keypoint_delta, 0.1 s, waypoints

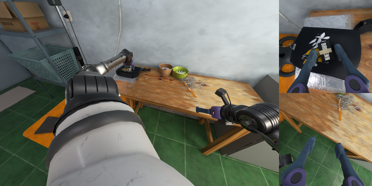R 334 381 280, 2 74 67, 100 0 -3, 60. L -93 438 812, 0 81 59, 100 0 -1, 54. Camera 504, 0 69 73, 100 0 0

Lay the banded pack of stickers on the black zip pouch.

R500500500 L500496498505500502496501500
